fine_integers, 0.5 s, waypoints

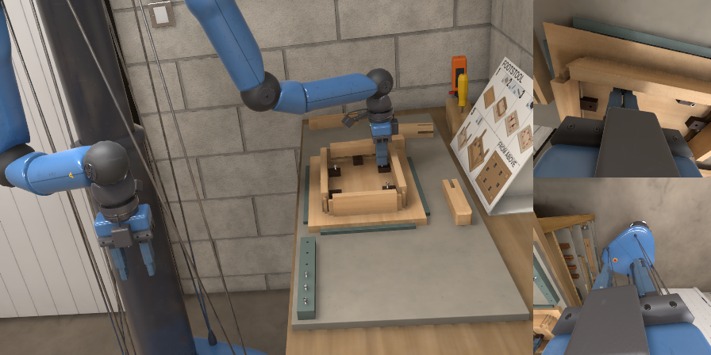R 305 -134 167, 0 0 -100, -50 -87 0, 40. L 195 629 73, -3 3 -100, 76 -65 -4, 8. Base. Camera 1193 -375 753, -76 47 -44, 58 80 -13
30547,-13409,16680,-30337,8104,-68,3994,19492,62870,7317,-28134,-13053,261,782,0,0,0

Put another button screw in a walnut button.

30546,-13392,16682,-30338,8104,-68,3994,19528,62933,6632,-28122,-13050,242,0,-3,12,3
